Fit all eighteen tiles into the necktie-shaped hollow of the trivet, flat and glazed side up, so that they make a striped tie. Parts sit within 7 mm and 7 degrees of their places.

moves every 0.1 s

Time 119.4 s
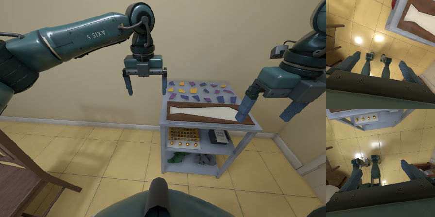C541 R561555305500600499600500505110e616496255 L482558342500600500600500504110e419521304 E498540

hold
B501500498
B502500492
B504501484
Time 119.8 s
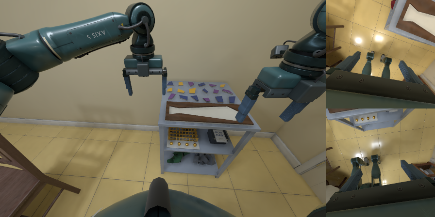C541 R561555305500600499600500504110e617496255 L483558342500600500600500504110e419521304 E498540

B506502476
B508502469
B510502462
B511502455
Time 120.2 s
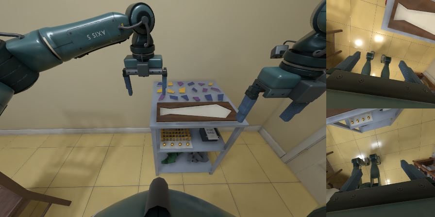C540 R563555302500600499600500502110e618495250 L485558341500600500600500502110e421520305 E498540

B513502449
B515503443
B516503438
B517503433
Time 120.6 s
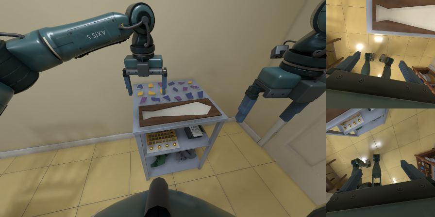C541 R566555302500600499600500502110e620495252 L488558341500600500600500501110e423520303 E498540

B518503428
B519503425
B520503423
B521503421
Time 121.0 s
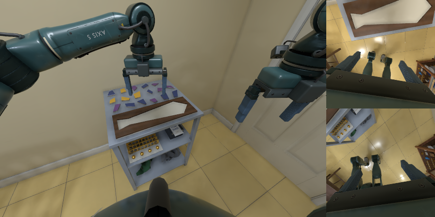C540 R566556301500600499600500499110e618497251 L489559342500600500600500499110e422521305 E498540

B521504419
B520504419
B520503419
B521503420
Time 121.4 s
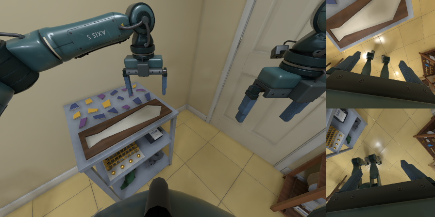C540 R567554302500600499600500500110e620495251 L490557341500600500600500500110e423520304 E498540

B520503423
B519503425
B519503428
B518503431
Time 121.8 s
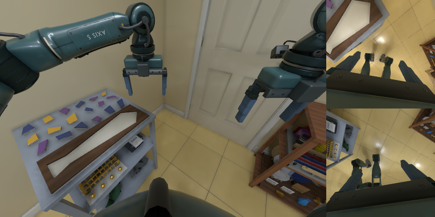C540 R565555302500600499600500501110e618495252 L487558342500600500600500501110e421520304 E498540

B516503436
B515503441
B513503448
B512502454
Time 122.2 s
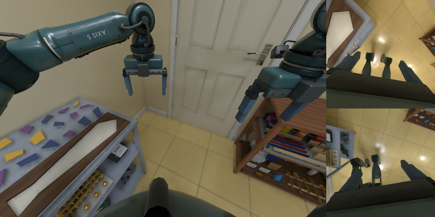C540 R565551302500600499600500503110e620492250 L487554340500600500600500502110e424516304 E498540

B510502460
B508502467
B506501475
B505501483
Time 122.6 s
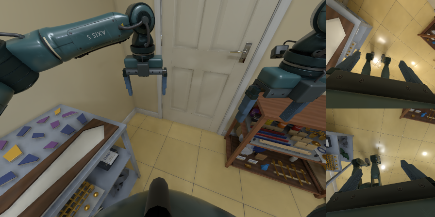C539 R564554302500600499600500502110e618495251 L487557341500600500600500502110e422520305 E498540

B503501490
hold
hold
hold
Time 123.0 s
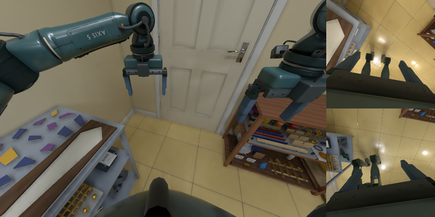C539 R564554302500600499600500502110e618495251 L486557341500600500600500502110e422520305 E498540

hold
hold
E513500
E539500
E573500
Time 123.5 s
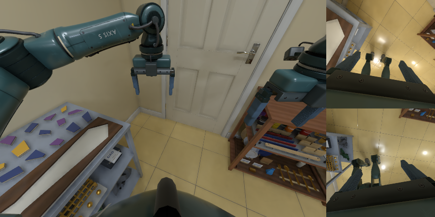C539 R568554301500600499600500497110e620495246 L492557343500600500600500497110e427520310 E504540

E604500
E625500
E632500
E624500
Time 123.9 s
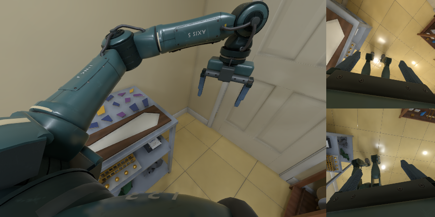C540 R591555262500600499587500450110e611496190 L544558335500600500587500450110e471521337 E534540

E602500
E568500
hold
hold
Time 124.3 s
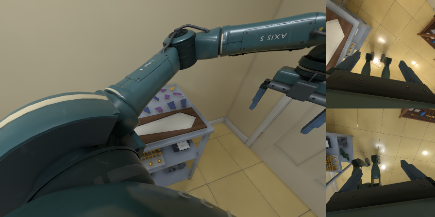C541 R599554224499600500564500423110e593495149 L581557309500600500564500423110e513520337 E551540

hold
hold
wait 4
L500500498498499500500
L501501495496498499500
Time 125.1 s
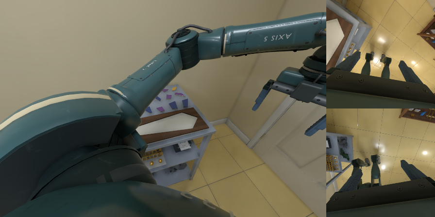C541 R599554223499600500563500422110e591495148 L582557307500600499563499422110e515520337 E552540

L501502491493497499500e498501502
L501501487490495498500e497501503
L502500484488493498500e495502504
L502499481485492499500e494504505
